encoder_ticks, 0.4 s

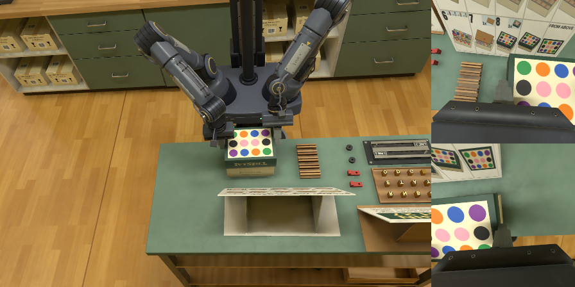R joints 6 25 31 114 -34 57 45, 388 -112 136, 1 6 -100, 1 -100 -5, 0. L joints -33 14 0 134 -69 35 87, 383 100 144, 50 2 -86, 1 -100 -1, 0. Torso joints 502. Base. Camera 1120 -7 1255, -55 -10 -83, -3 99 -10
2116,2328,2406,3341,1658,2697,2561,0,1675,2212,2045,3569,1266,2444,3037,0,502,0,0,2048

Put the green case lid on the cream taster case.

2095,2350,2391,3345,1630,2690,2592,0,1681,2234,2024,3589,1187,2397,3113,0,502,0,0,2048
